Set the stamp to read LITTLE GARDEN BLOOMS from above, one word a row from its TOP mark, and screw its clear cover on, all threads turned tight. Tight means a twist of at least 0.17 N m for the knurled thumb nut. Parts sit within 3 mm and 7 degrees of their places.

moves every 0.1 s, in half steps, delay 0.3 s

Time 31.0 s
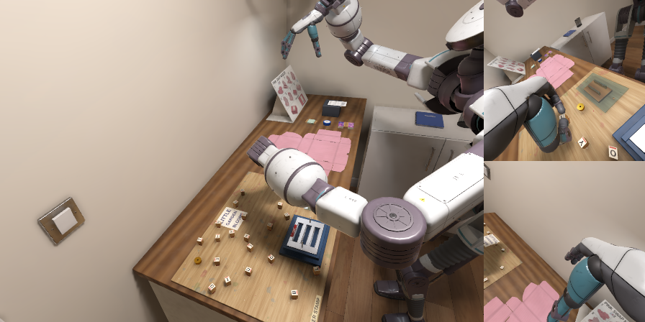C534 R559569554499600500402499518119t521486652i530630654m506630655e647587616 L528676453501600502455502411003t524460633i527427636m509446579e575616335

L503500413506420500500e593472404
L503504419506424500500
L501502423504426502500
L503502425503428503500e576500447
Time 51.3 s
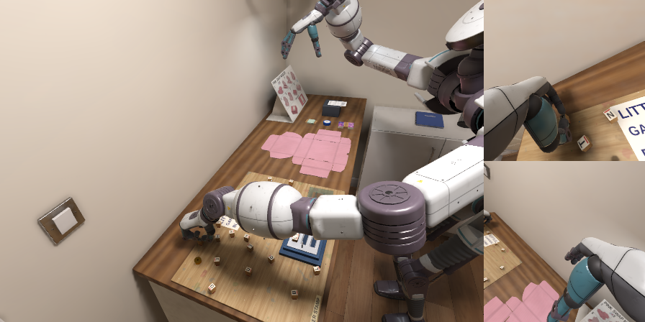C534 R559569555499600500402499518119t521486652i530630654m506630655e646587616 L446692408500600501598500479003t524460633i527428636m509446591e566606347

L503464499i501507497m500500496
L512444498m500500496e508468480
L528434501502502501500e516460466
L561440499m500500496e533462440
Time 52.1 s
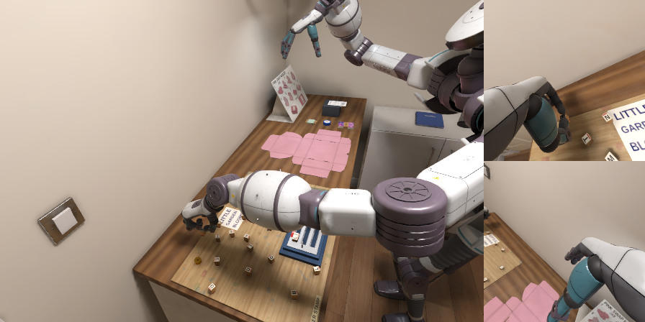C534 R559569555499600500402499518119t521486652i530630654m506630655e647587616 L455677408499600501598501478003t524460634i527427636m509446582e573597334

L630506499502506501500m500499498e564502429
L629502501502506501500e567502432
L629502501502508501500e566504439
L629504501502508501500e563502446
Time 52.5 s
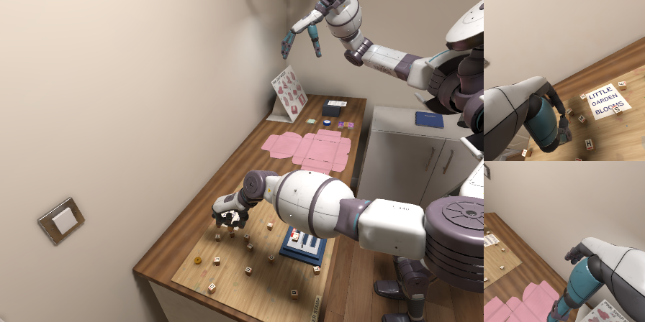C534 R559569555499600500402499518119t521486652i530630654m506630655e646587616 L482676409496600502596505474003t524460634i527427636m509445580e587596317

L627504500502506501500
L627508500502506501500
L621514500500506500500
L589522500500504500500
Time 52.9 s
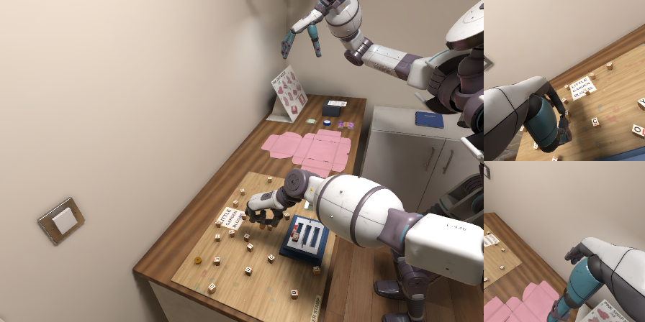C534 R559569555499600500402499518119t521486652i530630654m506630655e647587616 L510675409493600503595508469003t524460634i527427636m509445578e602597304

L551526502e521504485
L522520500501502498500
L504508502
hold
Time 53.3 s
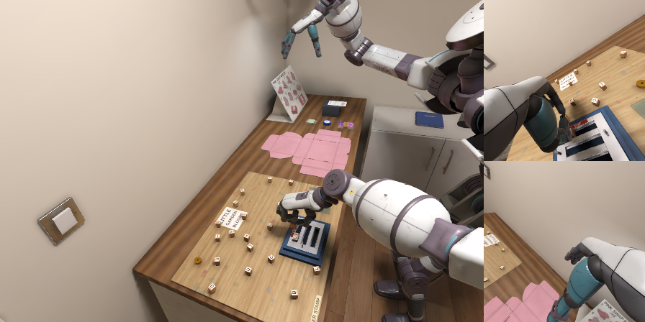C534 R560569555499600500402499518119t521486652i530630654m506630655e647587616 L533678409491600504594510466003t524460634i527427636m509445578e611599298

hold
L502506501497500503500
L504512502495498507500
L502516501
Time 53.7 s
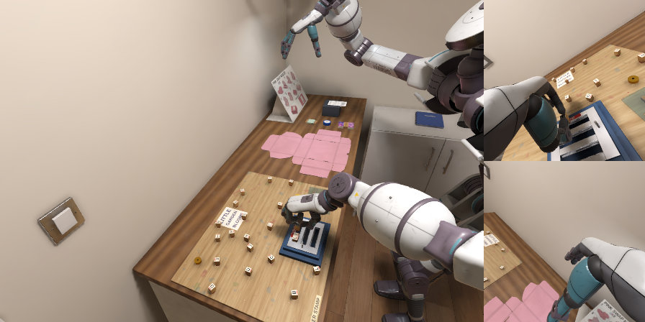C534 R559569555499600500402499518119t521486652i530630654m506630655e647587616 L534680410492600504593509466003t524460634i527427636m509445578e612599298

L500518500
L500518500
L500516500
L500510500
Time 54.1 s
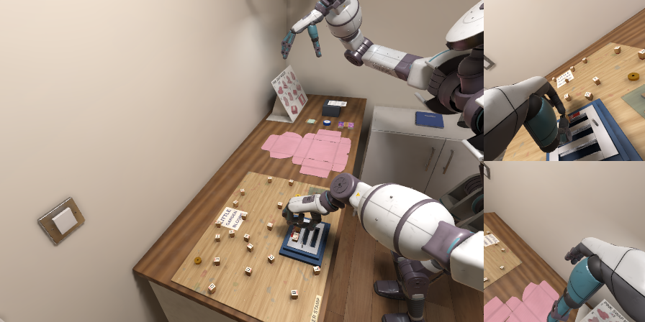C534 R559569555499600500402499518119t521486652i530630654m506630655e647587616 L534683410489599502593511466003t524460634i527427636m509445578e611601299

L500506500
L501502498497500497500
L503502499497500492500
L499502502494500489500
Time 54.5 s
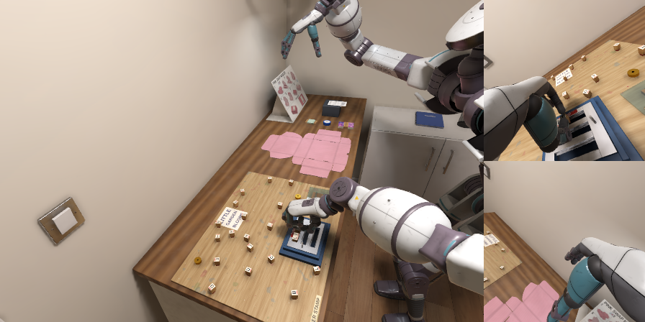C534 R559569555499600500402499518119t521486652i530630654m506630655e647587616 L534686410489599502593511466003t524460634i527427636m509445578e610602299

L497502503492500484500
L497502501
L498504499
L496506494502500496500
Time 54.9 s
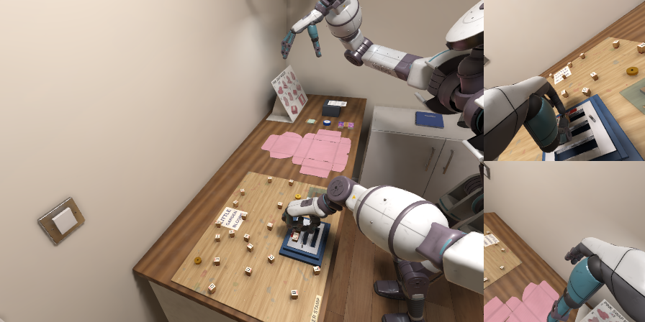C534 R559569555499600500402499518119t521486652i530630654m506630655e647587616 L535686410495600498594504466003t524460634i527427636m509445578e607601301

L494506493504500495500
L495502496505500498500
hold
L500500500
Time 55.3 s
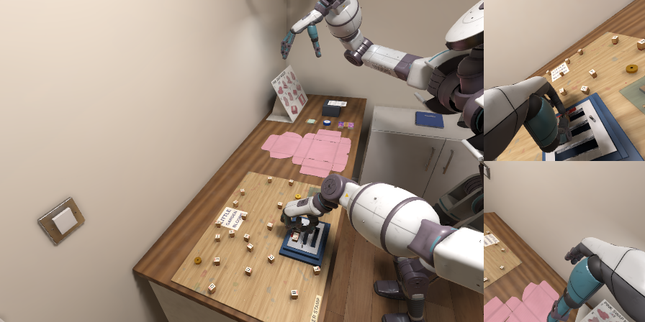C534 R559569555499600500402499518119t521486652i530630654m506630655e647587616 L534687409500600498594499466003t524460634i527427636m509445578e606601301

hold
Lt500494497i501506497
Lt500498499i500502499
Lt500501500i500499500
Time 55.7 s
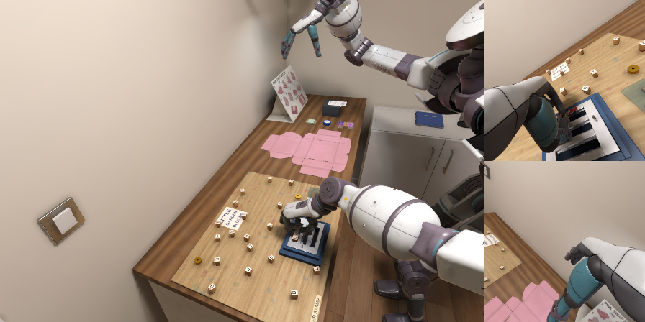C534 R559569555499600500402499518119t521486652i530630654m506630655e647587616 L534687409501600499594499466003t524460634i527427636m509445578e607601301

hold
Lt500502500i500498500
Lt500503500i499496500m500501504
Lt500505500i499493500m500502508
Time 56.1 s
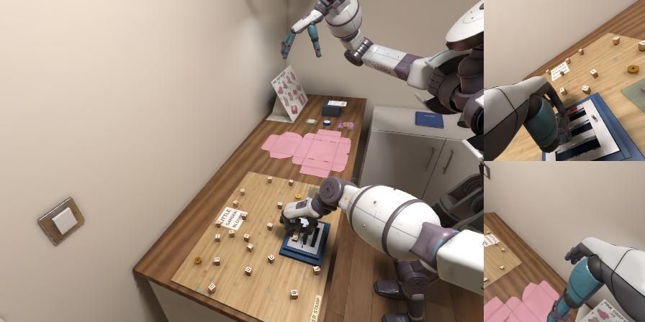C534 R559569555499600500402499518119t521486652i530630654m506630655e647587616 L534687409501600499594499466004t524460634i527427636m509445578e607601301

Lt500507500i499492499m500502509
Lt500505500m500501509
Lt500502500m500499507
hold
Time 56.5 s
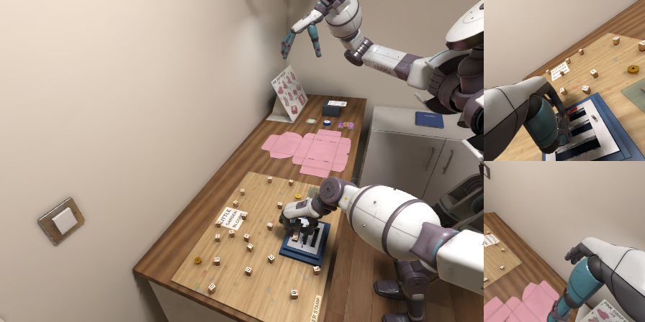C534 R559569555499600500402499518119t521486652i530630654m506630655e647587616 L534687409501600499594499466009t524464633i526422636m509446584e607601301

hold
L500496500m500500501
L500482500e500486500
L491468501500494500500
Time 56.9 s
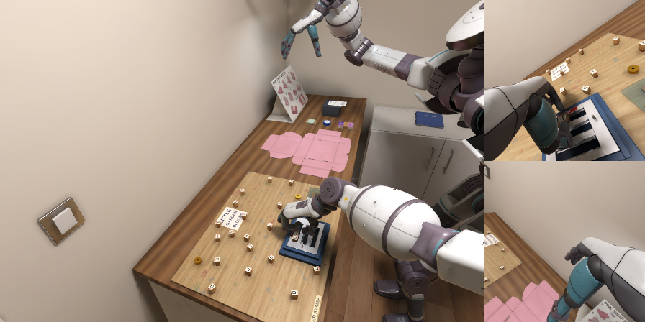C534 R559569555499600500402499518119t521486652i530630654m506630655e647587616 L534687409501600499594499466015t524467633i526417635m509446592e607601301

L455468503500464500500
L419480508501432498500
L396490511500418500500e404506577
L391498512499414502500e397504594
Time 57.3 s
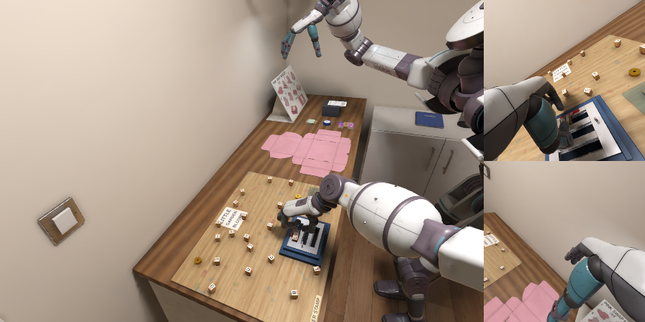C534 R559569554499600500402499518119t521486652i530630654m506630655e647587616 L532683409501600500596499471015t524467633i526417635m509446592e604599303

L391498512497412501500e400508602
L394496511497412501500e404510612
L396498511497414501500e410512619
L396500511497414503500e418516626
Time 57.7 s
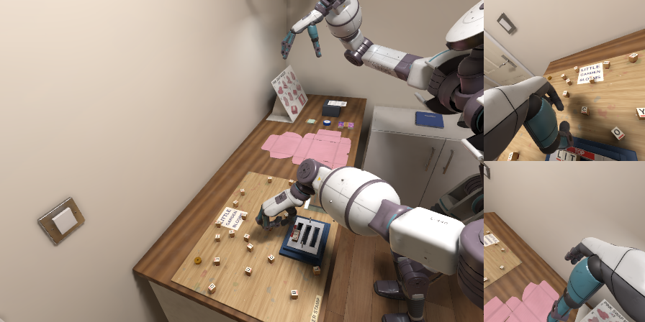C534 R559569555499600500402499518119t521486652i530630654m506630655e646587616 L510681410502600501595498531015t524467633i526417635m509446592e584600321

L396500511497414503500e426520632
L398500512497418501500e436520636
L412508509497426501500e448524632
L425512508497436503500e460524624
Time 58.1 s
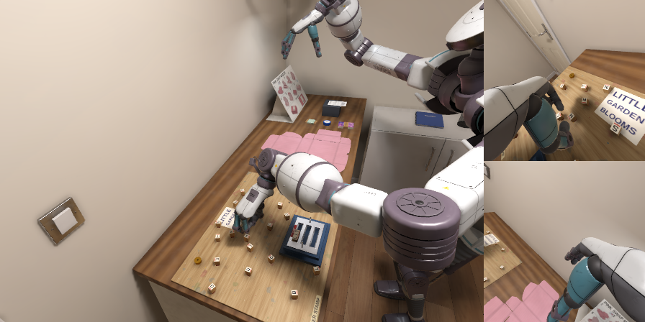C534 R559569555499600500402499518119t521486652i530630654m506630655e647587616 L487681412502600502557497582015t524467633i526417635m509446592e566603347

L434518508497444503500e469522623
L453528504497460501500
L472532504497476501500
L489526500
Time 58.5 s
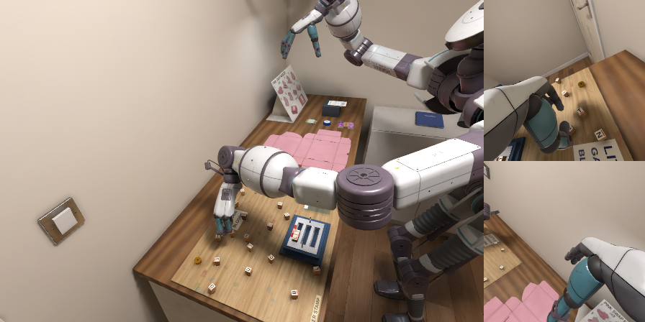C534 R559569555499600500402499518119t521486652i530630654m506630655e646587616 L468683413501600502507498600015t524467633i526417635m509446592e557608374

L496510500
L499500497499500502500
hold
L500502500t500498500i500501500
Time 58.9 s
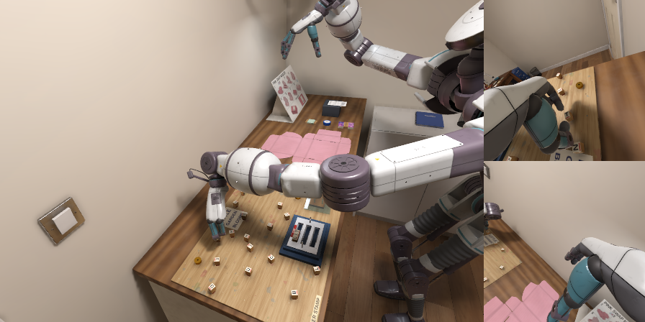C534 R559569555499600500402499518119t521486652i530630654m506630655e647587616 L463688414501600501492499600015t524467633i526417635m509446592e555612383

L497512492t500499500
L493522480t500497499i500503499m500500499
L495522481t500498500i500502500m500500501
L499516493t500499499m499500500
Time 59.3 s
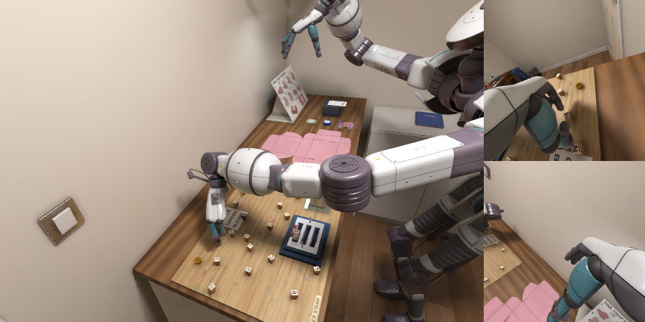C534 R559569555499600500402499518119t521486652i530630654m506630655e647587616 L463689413500600501492499600014t524466633i526418635m509446592e556612383

L500508500t500501500m500500501
hold
Lt500498499i500503499m500500499
Lt500498500i500501500m500499500
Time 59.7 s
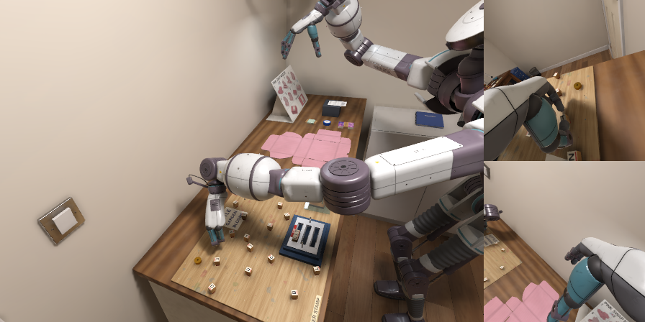C534 R559569554499600500402499518119t521486652i530630654m506630655e647587616 L462693410501600501492499600011t524464633i526420635m508446593e556614383

Li500502500m500500499
Lt500499501i500502501m500500501
Lt500497501i501505501
Lt500496500i501505500
